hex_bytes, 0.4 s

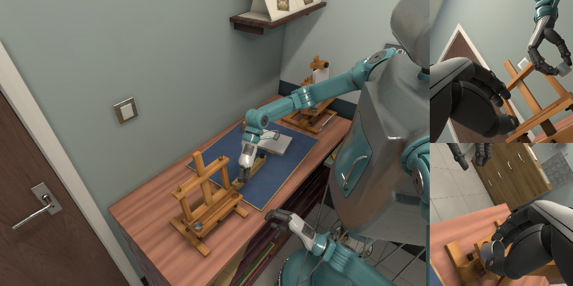R 72 715 657, -14 99 0, -37 -5 -93, 22, tips 14 29 124, 24 66 125, 7 65 126. L 146 736 474, -77 44 46, 40 89 -19, 26, tips 15 -26 124, 24 -67 125, 6 -67 126. Base. Camera 1696, -4 64 77, 100 6 0

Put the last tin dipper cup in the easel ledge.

70C9C09447B98146ABEBE800800800800800800800800800800800800800800800BB7800800800800800800800800800800800800
